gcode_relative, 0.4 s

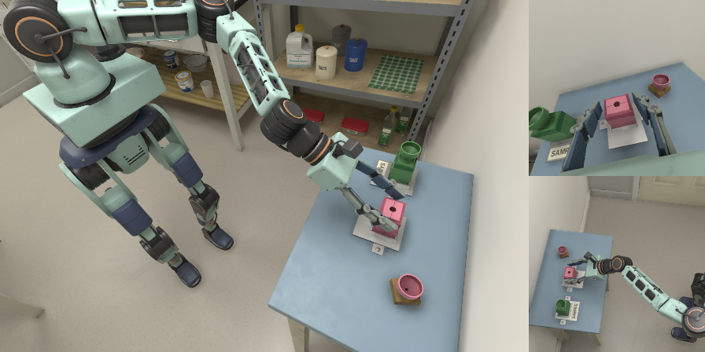R 741 208 90, 80 17 -57, 21 -98 0, 69. Base. Camera 776 -150 594, -46 43 -78, 77 63 -12

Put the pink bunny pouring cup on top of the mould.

G91 G1 X0.0 Y0.0 Z10.0
